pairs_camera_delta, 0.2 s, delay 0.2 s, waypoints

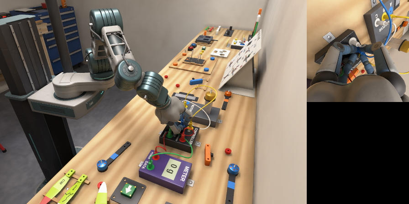R 106 84 806, 45 50 74, 89 -22 -39, 18, tips 0 -17 156, 20 0 157, 0 21 157, -17 0 156. Base. Camera 570, 1 -84 -55

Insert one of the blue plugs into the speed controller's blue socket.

position x=+0 y=-4 z=-3 rotation rx=+0.6 ry=+0.4 rz=-0.4 grip=+6 thumb thumb_x=+0 thumb_y=-8 thumb_z=+4 index index_x=-1 index_y=+0 index_z=-1 middle middle_x=+0 middle_y=-1 middle_z=+0 ring ring_x=-10 ring_y=+0 ring_z=+4
